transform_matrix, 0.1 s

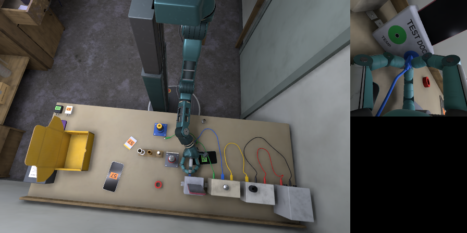R 149 -598 40, 2 -98 -21, -86 -12 49, 11, tips 0 -17 136, 13 7 136, -8 5 137. Base. Camera 55 -591 1072, -2 30 -95, 99 11 1
matrix: 0.504 -0.864 0.021 0.149 -0.174 -0.125 -0.977 -0.598 0.846 0.488 -0.214 0.040; gripper: 0.011; thumb: 0.000 -0.017 0.136; index: 0.013 0.007 0.136; middle: -0.008 0.005 0.137
base: 0.000 0.000 0.000

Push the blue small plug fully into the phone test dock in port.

matrix: 0.504 -0.864 0.021 0.149 -0.174 -0.125 -0.977 -0.599 0.846 0.488 -0.213 0.040; gripper: 0.000; thumb: 0.000 -0.007 0.130; index: -0.002 -0.001 0.126; middle: 0.003 -0.002 0.126
